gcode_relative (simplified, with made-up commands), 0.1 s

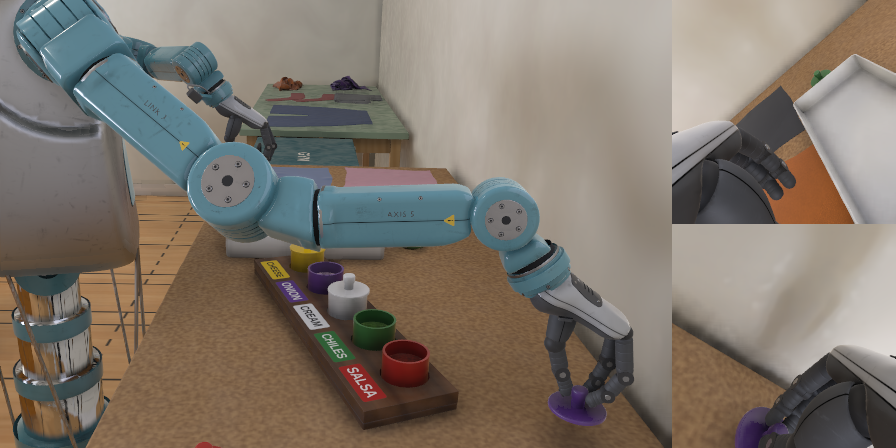R 503 -690 66, 0 0 -100, 76 -65 0, 9, tips 15 34 125, 21 56 126, 3 59 126. L 413 145 143, 0 0 -100, -96 29 0, 36, tips 15 -22 124, 21 -72 125, 4 -72 125. Base. Camera -26 -1120 458, 43 84 -32, 89 -45 3

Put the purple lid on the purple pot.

T1 G91 G1 X-0.3 Y1.2 Z17.7 A0.0 B0.0 C0.0 S0.0
T2 G91 G1 X0.0 Y0.0 Z0.0 A0.0 B0.0 C0.0 S35.7
